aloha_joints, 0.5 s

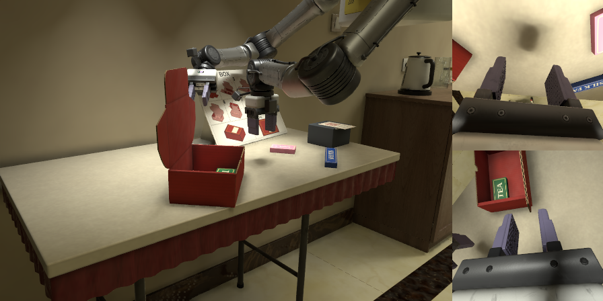R joints 42 36 -62 92 82 -44 -40, 540 -83 198, 21 74 -64, 96 -28 0, 31. L joints 41 9 -83 96 44 -92 21, 346 -57 108, -4 0 -100, -88 -48 3, 59. Torso joints 474. Base. Camera 621 1006 338, -15 -95 -27, -99 15 1
[0.713, 0.163, -1.443, 1.673, 0.762, -1.610, 0.368, 0.62, 0.733, 0.626, -1.080, 1.601, 1.439, -0.773, -0.701, 0.33, 0.474, 0.000, 0.000, 0.000]

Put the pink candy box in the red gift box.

[0.555, -0.011, -1.449, 1.595, 0.563, -1.661, 0.795, 0.62, 0.732, 0.627, -1.079, 1.601, 1.439, -0.773, -0.701, 0.33, 0.474, 0.000, 0.000, 0.000]
